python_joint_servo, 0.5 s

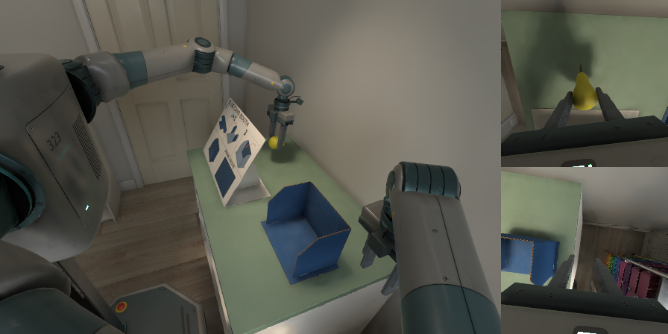R joints 75 44 -72 98 -106 94 51, 664 -267 964, 14 0 -99, 2 -100 0, 50. L joints 95 40 -117 64 -73 74 32, 715 403 901, -8 -2 -100, 22 -98 0, 56. Torso joints 735. Base. Camera 317 -427 1432, 26 76 -59, 95 -30 2
right.servo_j([1.316, 0.761, -1.260, 1.718, -1.848, 1.635, 0.882])
right.gripper.move(0.050)
left.servo_j([1.660, 0.691, -2.045, 1.114, -1.272, 1.293, 0.567])
left.gripper.move(0.056)
torso.move(0.735)
base.move(0.000, 0.000, 0.000)

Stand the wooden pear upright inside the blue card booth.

left.servo_j([1.690, 0.695, -2.041, 1.185, -1.297, 1.303, 0.498])
left.gripper.move(0.042)
